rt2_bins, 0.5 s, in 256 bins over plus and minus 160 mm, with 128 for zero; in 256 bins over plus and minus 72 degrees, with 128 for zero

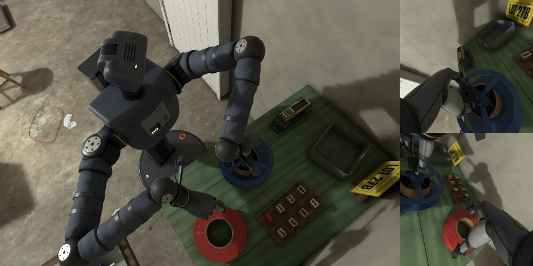R 470 -131 199, 0 0 -100, 91 40 0, 96, tips 15 -12 123, 23 106 124, 6 106 125, -10 40 67, -21 39 60. L 474 123 178, 0 0 -100, -12 -99 0, 40, tips 14 -18 124, 24 -73 125, 7 -75 125, -10 -43 56, -22 -41 51. Base. Camera 582 -183 1046, -32 27 -91, 77 63 -9

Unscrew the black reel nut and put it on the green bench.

0 129 166 126 127 128 133 0 128 128 128 128 128 128 128 128 128 128 128 128 128 128 128 116 171 141 128 128 69 187 128 128 128 128 128 128 128 128 128 128 128 128 128 128 128 128 128 128
